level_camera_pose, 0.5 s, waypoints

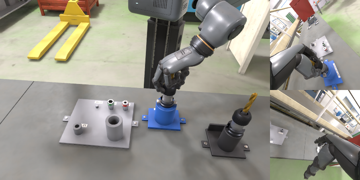R -332 175 711, 0 100 0, -50 0 -87, 96, tips 17 -13 122, 29 106 124, 6 107 125, -18 107 121. L 111 362 445, 0 100 -1, 99 0 14, 34, tips 18 -21 124, 26 -71 125, 6 -71 125, -14 -43 56. Base. Camera 519, 1 65 76, 100 -2 0
R417544428500600500450500413096t500500500i500500500m500500500r500500500 L528591361500600499599500514034t500500500i500500500m500500500r500500500 B500500500

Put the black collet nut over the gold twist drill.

L528591361499600499561500421019t501481496i499511498m500510497
